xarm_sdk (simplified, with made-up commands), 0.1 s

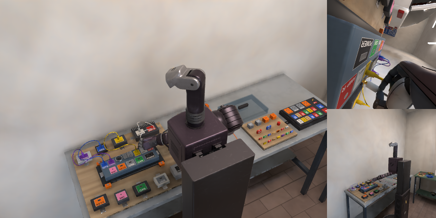R 469 98 98, 84 36 -40, -36 93 8, 0, tips 14 31 90, 16 45 92, 6 37 53, -9 36 47, -18 35 42. Base. Camera -632 394 1311, 70 -28 -65, -42 -91 -6
arm.set_servo_cartesian([468.6, 97.6, 97.6, 168.2, 66.2, -169.7])
arm.set_gripper_position(0)
arm.move_thumb(14.4, 30.9, 90.4)
arm.move_index(15.7, 44.8, 91.5)
arm.move_middle(5.6, 37.5, 53.0)
arm.move_ring(-8.7, 36.2, 46.8)
arm.move_little(-18.4, 35.2, 42.5)
base.move(0.0, 0.0, 0.0)

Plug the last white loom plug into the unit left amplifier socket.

arm.set_servo_cartesian([467.8, 96.1, 95.6, 172.3, 66.4, -166.0])
arm.set_gripper_position(6)
arm.move_thumb(15.5, 37.0, 87.3)
arm.move_index(16.8, 39.4, 88.3)
arm.move_middle(5.5, 37.5, 53.0)
arm.move_ring(-9.1, 35.6, 46.6)
arm.move_little(-18.0, 35.2, 42.4)
